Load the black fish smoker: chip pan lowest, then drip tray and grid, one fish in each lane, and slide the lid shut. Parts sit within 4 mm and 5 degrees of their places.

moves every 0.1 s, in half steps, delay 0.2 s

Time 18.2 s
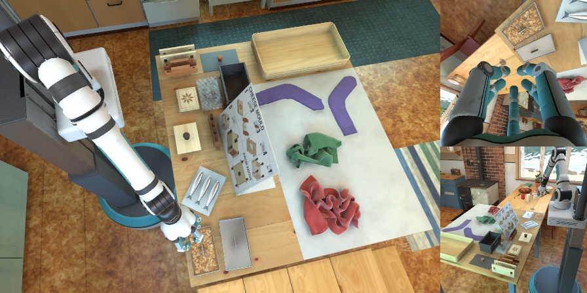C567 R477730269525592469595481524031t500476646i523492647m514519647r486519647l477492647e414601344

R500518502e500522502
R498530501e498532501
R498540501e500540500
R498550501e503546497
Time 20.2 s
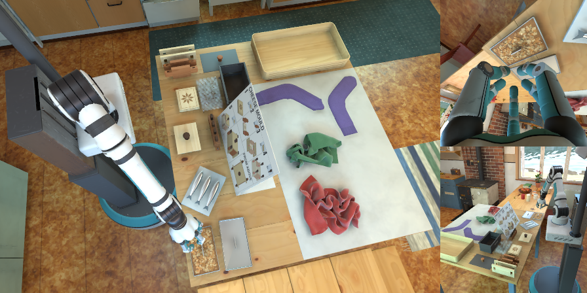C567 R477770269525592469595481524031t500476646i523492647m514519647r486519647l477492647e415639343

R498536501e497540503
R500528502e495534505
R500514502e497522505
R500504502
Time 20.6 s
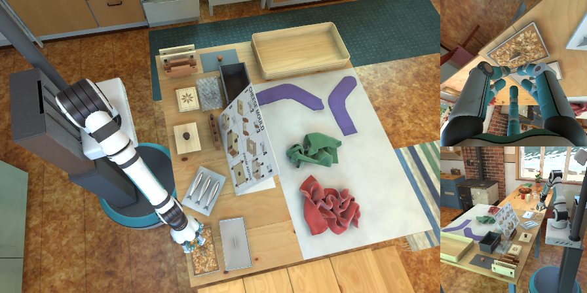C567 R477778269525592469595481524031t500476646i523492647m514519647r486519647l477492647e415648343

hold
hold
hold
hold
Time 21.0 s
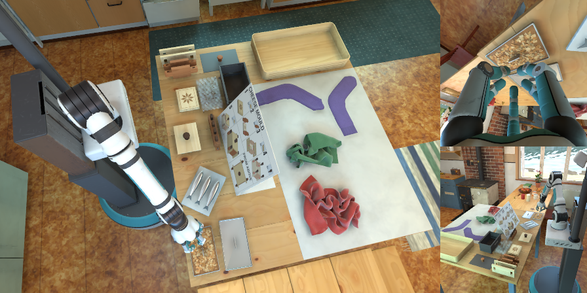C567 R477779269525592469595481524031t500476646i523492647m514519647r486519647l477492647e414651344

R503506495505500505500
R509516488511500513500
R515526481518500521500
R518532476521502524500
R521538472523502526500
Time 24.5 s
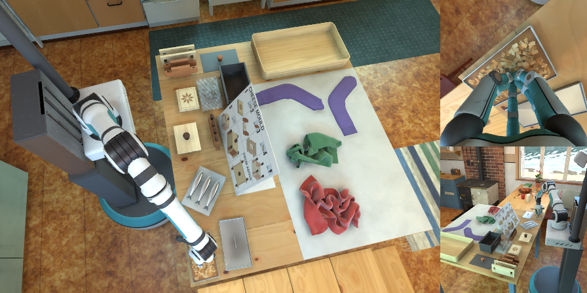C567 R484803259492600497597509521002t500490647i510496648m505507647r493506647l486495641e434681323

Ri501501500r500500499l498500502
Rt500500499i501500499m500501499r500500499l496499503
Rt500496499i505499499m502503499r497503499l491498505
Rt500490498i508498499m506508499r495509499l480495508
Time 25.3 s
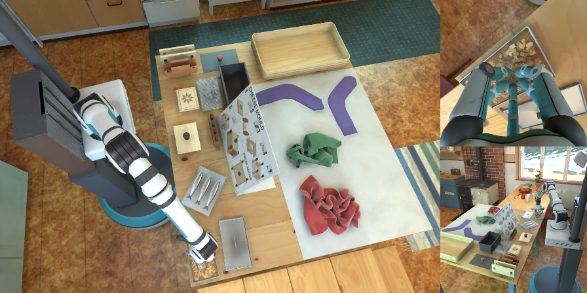C567 R484803260492600497597509521025t500477646i520493647m511516646r488515646l483493638e434681323

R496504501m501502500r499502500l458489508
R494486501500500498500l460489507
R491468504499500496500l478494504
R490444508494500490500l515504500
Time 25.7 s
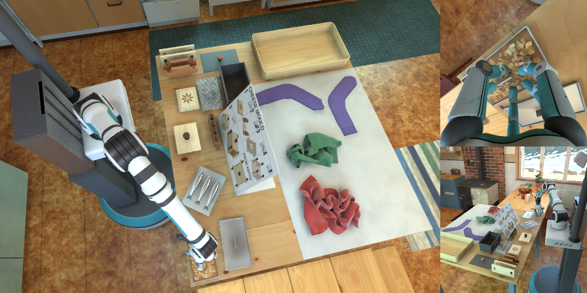C567 R484802261492600497597509521036t500474647i525492647m515521647r485520646l448484647e434680324

R486442517489500487500l526507499
R483446521486500482500l525507498
R482452522482498479500l515504498
R478458523479498476500l508502499
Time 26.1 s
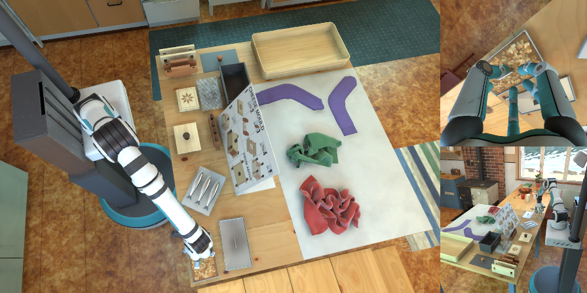C567 R482792262500600491598502520036t500474647i525492647m515521646r484521646l454485648e429671328

R477464525479498476500l505502499
R478468523481500477500l504501500
R481474520484500480500l503501500
R486480515487500485500l503501500
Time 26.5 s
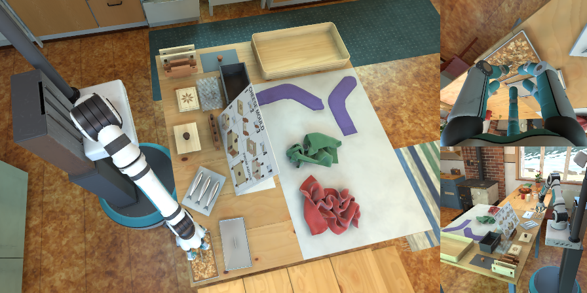C567 R478784267517596477597489522036t500474647i525492647m515521646r484521646l465489647e420657338

R491486510492500492500l503501500
Rl503501500
Rl503501500
R500500502500500498500l503501500
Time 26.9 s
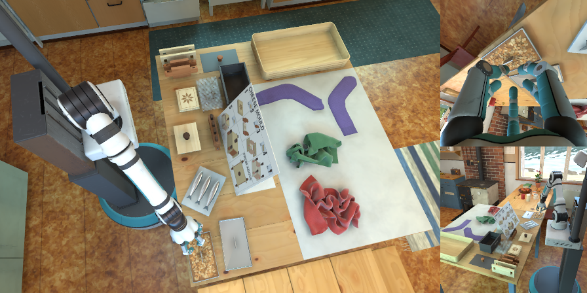C567 R476780269525592469595481524036t500474647i525492647m515521646r484521646l469490647e414651344

Rl503501500
R500498502500500500500l503501500
R500498500l503501500
Rl503501500
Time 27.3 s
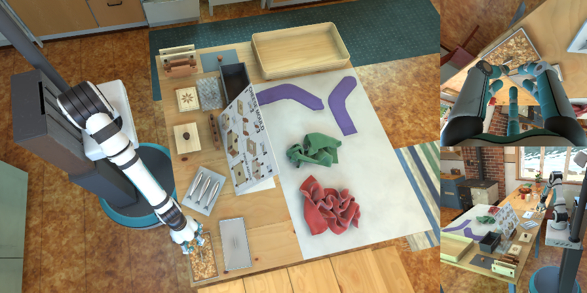C567 R476780269526591469595481523036t500474647i525492647m515521646r484521646l472491647e414651344

hold
R501502496503500503500t500502500i498501500m499498500r501499500l503501500
R505510487508500510500t500503498i495502498m497496498r503497498l504502498
R512520474513500515500t500501500i499500500m499499500r501500500l501501500
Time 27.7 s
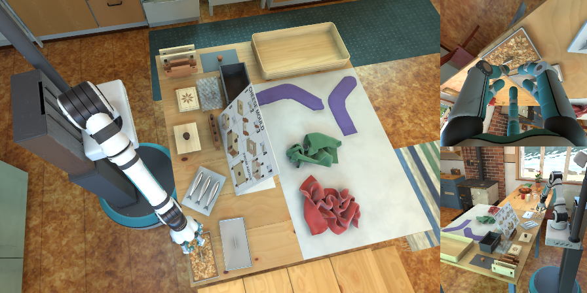C567 R476780269526592469595481524036t500474647i525492647m515521646r484521646l475492647e414651344

R519528465519500523500t500502499i497501499m498497499r502498499l504501499
R520532460523500526500t500506498i492503496m495493496r505493496l509503496
R521534456524500528500t500500501i500500501m500500501r499500501l500500501
R519538457523500526500t500501500i498500500m499499500r501499500l502500500
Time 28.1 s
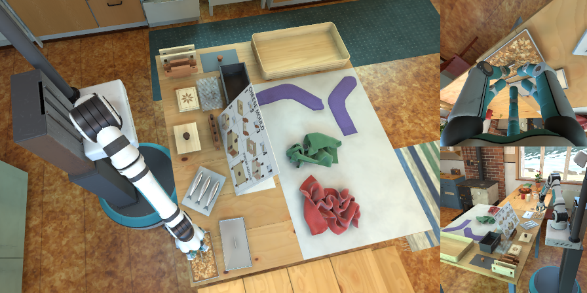C567 R479785263513597480597492522030t500476646i522493646m513519646r486519646l478493646e420657337

R517544465519500523500t500497502i505498503m503504503r497504503l495498503
R512550476514500518500t500498501i503499501l497499501
R505554487
R501550496501500502500
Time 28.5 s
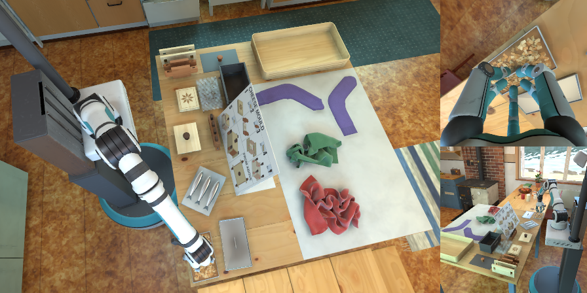C567 R482795255494600496597506522028t500477646i521493646m513518646r487518646l480493646e430675325

R498536501
R500520502
hold
hold
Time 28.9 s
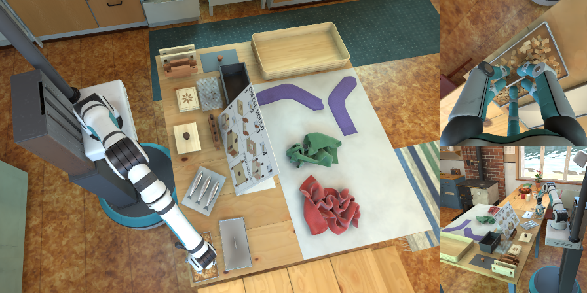C567 R483804254491600498597509522031t500476647i522493646m514519647r486519647l478493647e434684320

R498498501t500502500i499500500m499498500r501499500l502501500
Rt500505500i496501500m497496500r503496500l505502500
Rt500506500
Rt500505500i495502500m497495500r503496500l505502500
Rt500505500i495502500m497495500r503496500l505501500
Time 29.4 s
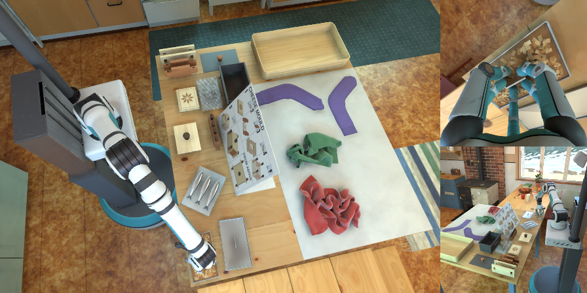C567 R483805254492600498597509522029t500478647i522493647m513518647r487519647l479493647e434685320

Rt500505500i495502500m497495500r503496500l505501500
Rt500506500i495502500m498497500r503495500l506502500
Rt500506500i495502500m499500499r504495500l506502500
Rt500506499i494502499r501499499l506503499
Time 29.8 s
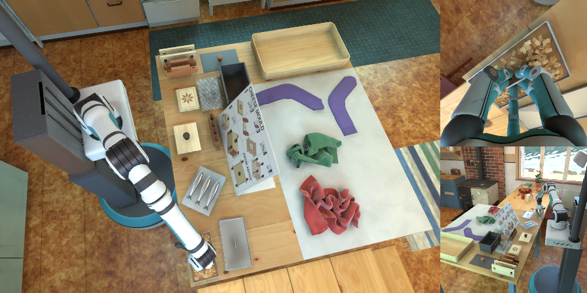C567 R483805254492600498597508522017t500485647i516495647m510513648r490514647l485495647e434685320

Rt500506500i494502500m500500499l507503499
Rt500506499i493503499l509503501
Rt500506499i493503499
Rt500504498i491503500m499498499r501497499l509503498
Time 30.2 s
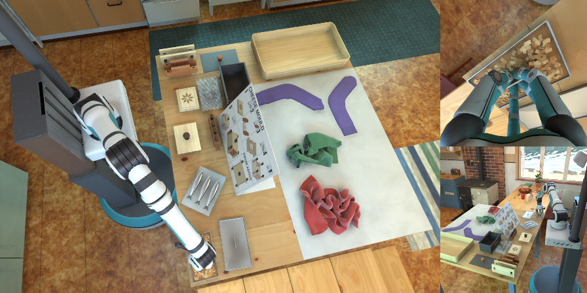C567 R483805254492600498597508522012t500490647i512496648m509514647r491513648l488496648e434685320

Rt500506496i492502495m497494497r503494497l511503492
hold
hold
Rt500505497l509503494
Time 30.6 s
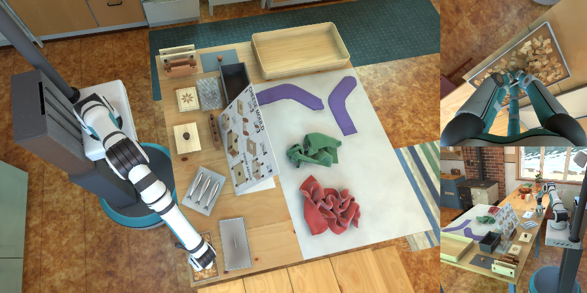C567 R483805254492600498597509522012t500491648i510497651m509514647r491514647l490497651e434685320

hold
Ri494502496l508503495
Rt500504497
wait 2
Rl507504495
Rt500504498
Ri495503497l507504496
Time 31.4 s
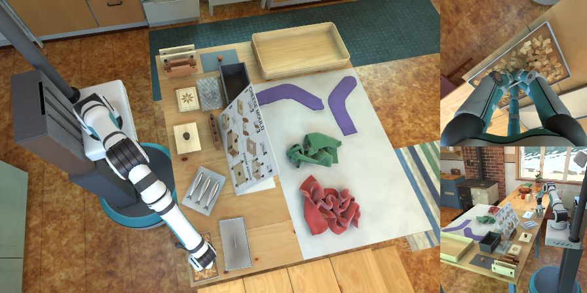C567 R483805254492600498597509522010t500492646i511497648m509513647r492514647l490498649e434685320

R498486500
R498472500t500503498
R500450502l507504496
R500430502
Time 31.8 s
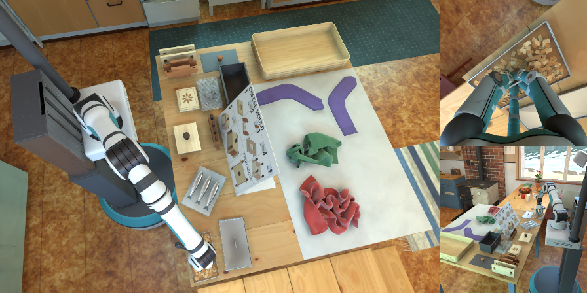C567 R483804254492600498597509522011t500492646i511497648m509514647r492514647l490498649e434685320

R499410504l506504496
R497398505t500503498i496503497
R497396522
R495408548
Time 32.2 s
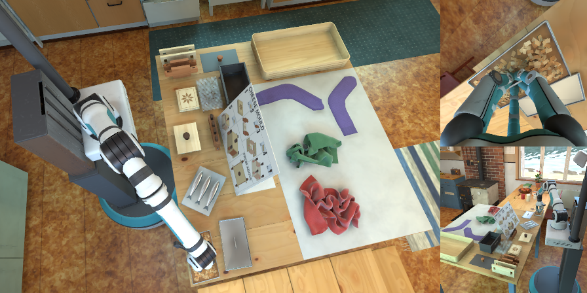C567 R483791254492600498597508522011t500492646i511497648m509514647r492514647l490498649e431677323

R494434577
R493466597t500503498
R494488610l505505496
R491496613
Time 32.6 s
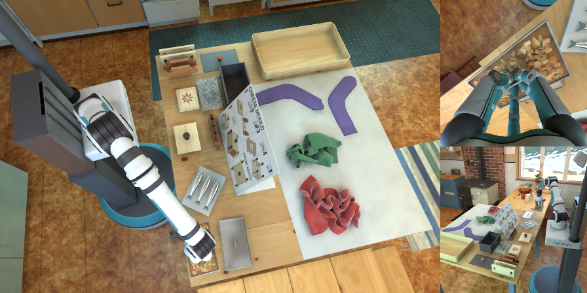C567 R482772263492600497597508522011t500492646i511497647m509514647r492514647l490498649e426664333

R492496611
R492496611l505505497
R494498612
R491498613t500502498i496504497
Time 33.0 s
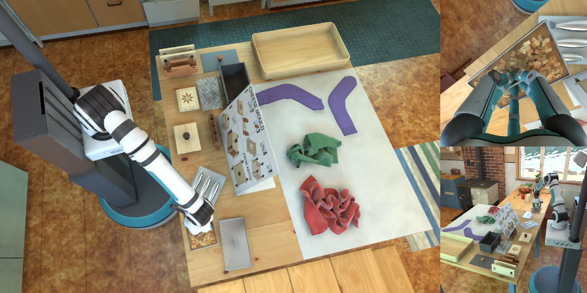C567 R481771287492600497597509522011t500492646i511497647m509514647r492514647l490498648e422654346

R492498611
R492496611i497504497
R492498611
R492498611500502500500
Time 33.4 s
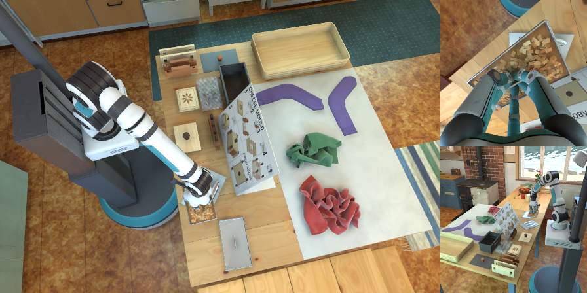C567 R480771310492600497597509522011t500491645i511497647m509514647r492514647l490498649e418647357

R492498611
R492498611
R494498610
R494498610
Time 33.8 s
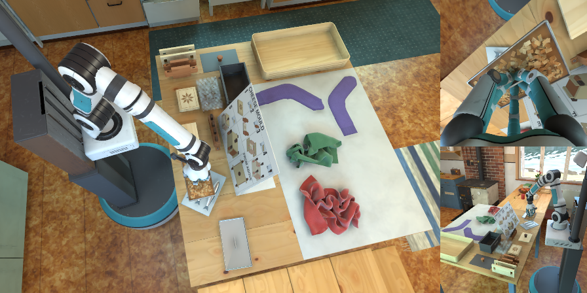C567 R478771334492600496597509521011t500491645i511497647m509514647r492514647l490498649e413643368

R492498611
R492498611l504505497
R494496610
R494498610
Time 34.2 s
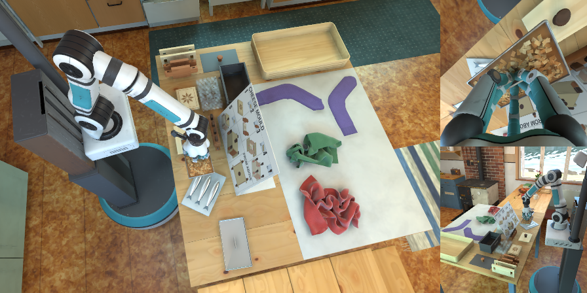C567 R477772358492600496597509521011t500491645i511497647m509514647r492514647l490498649e408640375

R494498610i497504498
R494498610502502499500
R492498609
R492498609
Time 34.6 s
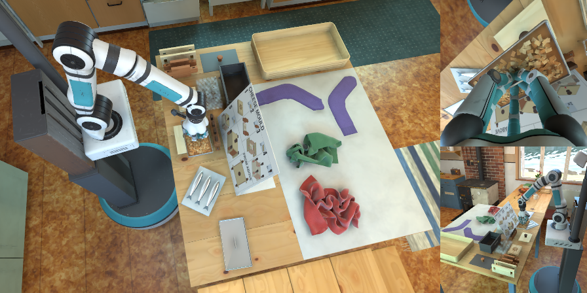C567 R475772382492600496597509521011t500491645i511497647m509514647r492514647l490498648e406640382

R496498610
R498498611
R502498610
R509498609
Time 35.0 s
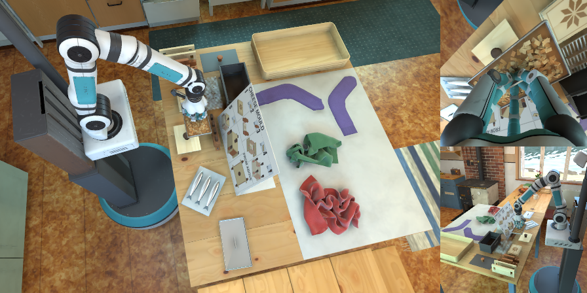C567 R474772406492600496598508520011t500491645i511497647m509514647r492514647l490498648e407640387

R519498608
R531496604
R546496598
R563498589
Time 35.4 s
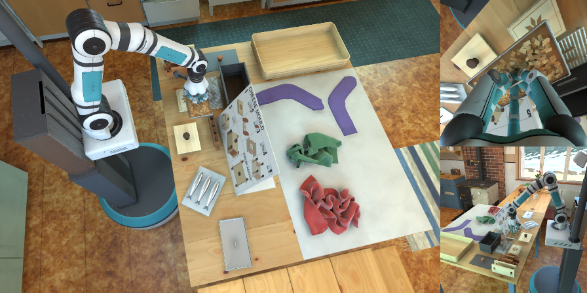C567 R476772429492600496598508520011t500491645i511497647m509514647r492514647l490498648e412643396

R577498574
R589498556502502499500l504506497
R598496544
R603496535
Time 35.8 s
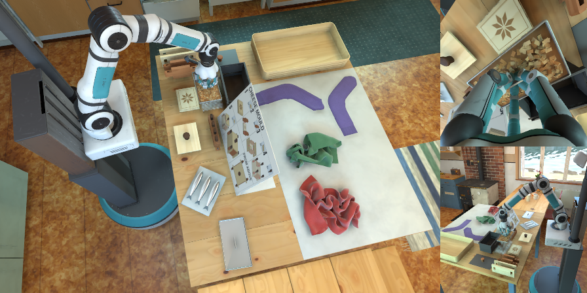C567 R488772449492600496598509520011t500491645i511497647m509514647r492514647l490498648e423650406

R602500529t500502498
R599506526
R581514522
R556524516t500502499
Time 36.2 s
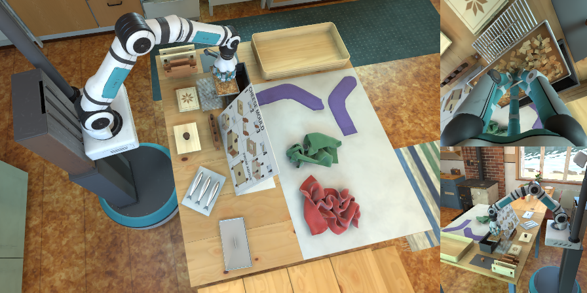C567 R510772458492600497598508519011t500491645i511497647m509514647r492514647l490498648e437662413

R529522507
R510510500
hold
hold
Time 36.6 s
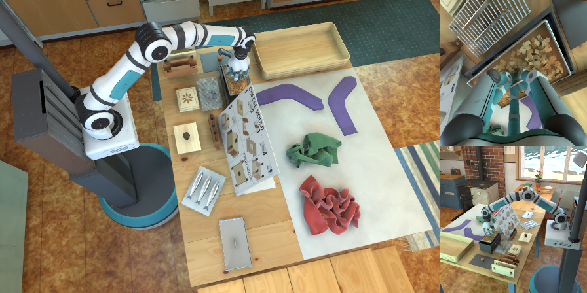C567 R523777462492600497598508520011t500491644i511497647m509514647r492514647l490498648e446674417

hold
hold
hold
hold
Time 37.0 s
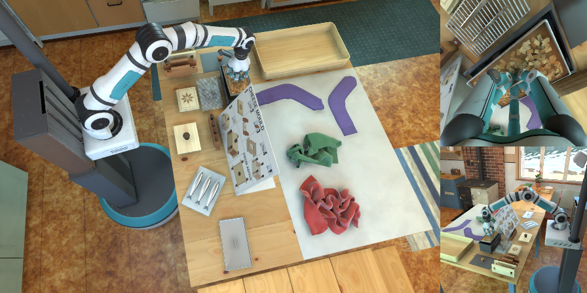C567 R523777462493600497598508520011t500491645i511497647m509514647r492514647l490498648e446674417

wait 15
Rl504505497
hold
hold
hold
hold
hold
hold
hold
hold
hold
hold
Ri496504498
hold
hold
hold
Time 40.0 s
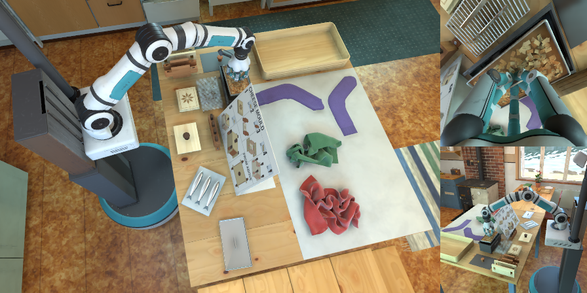C567 R523777462493600497598508520011t500491645i511497647m509514647r492514647l490498648e446674417

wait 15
R499498498
R497504497501504496500
R494514499504508493500
R494534499503506495500
R497552497
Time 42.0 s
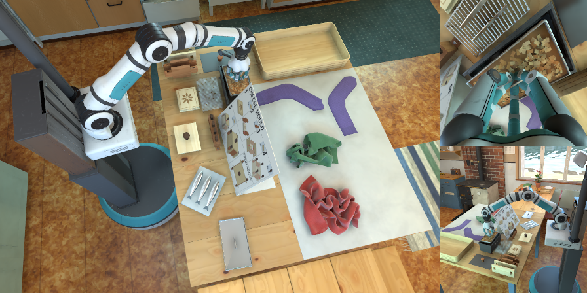C567 R523778462494600498598507518011t500491645i511497647m509514647r492514647l490498648e446674416

R499566498
R499566498
R497562497
R499554496
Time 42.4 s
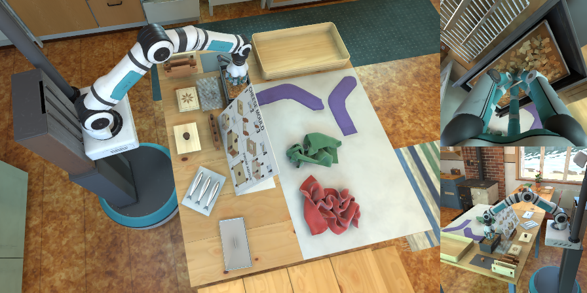C567 R523789462496600499599505516011t500491645i511497647m509514647r492514647l490498648e448677418

R499538498
R499524498
R499516498
R499512498500502500500
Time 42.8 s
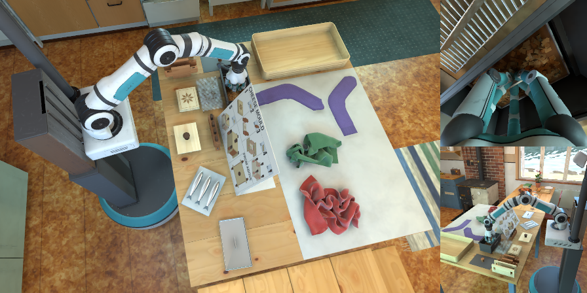C567 R523801462496600499599505516011t500491645i511497647m509514647r492514647l490498648e451683419

R502504499498502510500t500499499i499503498m498496498r502495498l500504498
R504498499497500520500t500495500i503501500m499497499r501496499l495502499
R505496497496500524500t500488501i509499501m502500500r498500500l488500500
R502496499497500522500t500489501i510499500m502501500r497501499l488500500
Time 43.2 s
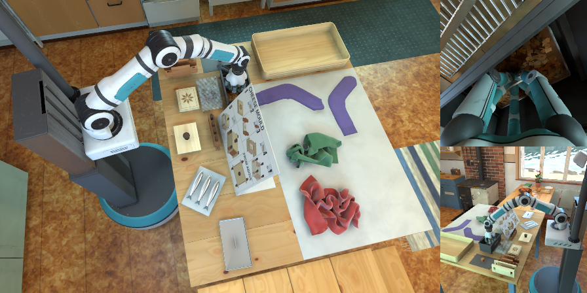C567 R523804462493600498599507515012t500491644i511497647m509514647r492514647l489498648e452686420

R500496498499500514500t500493501l491499500
Ri505499500m502500500r497500499l496498499
R499498498t500501500i501499499m502500499l500498498
Rt500501501i499499500r499499500l502499499
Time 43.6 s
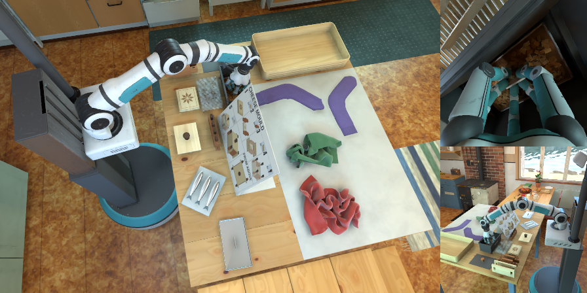C567 R523803462478598496596522515022t500479645i519496647m510515647r490515647l479497648e457696420

Ri498500500m500500499l503500500
Rt500501501i498500500
hold
Rt500501500i498500500
